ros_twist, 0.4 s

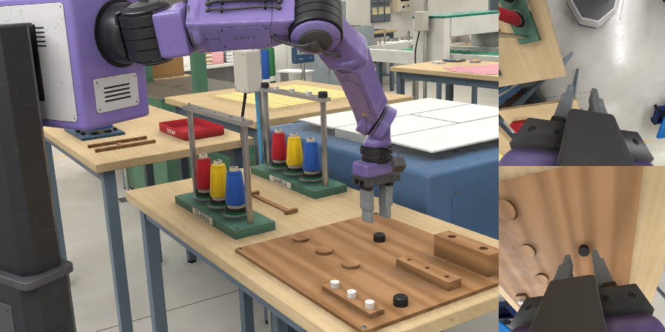R 461 -492 61, -1 1 -100, 92 -40 -1, 39. L 360 329 361, 0 0 -100, -70 72 0, 32. Base. Camera -784 -1088 534, 77 58 -25, 59 -81 -6

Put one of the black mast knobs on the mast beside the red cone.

right_twist: {linear: {x: -0.001, y: -0.003, z: -0.010}, angular: {x: 0.01, y: -0.01, z: -0.01}}
right_gripper: {position: 0.039}
left_twist: {linear: {x: 0.000, y: 0.000, z: 0.000}, angular: {x: 0.00, y: 0.00, z: 0.00}}
left_gripper: {position: 0.032}
cmd_vel: {linear: {x: 0.000, y: 0.000}, angular: {z: 0.000}}
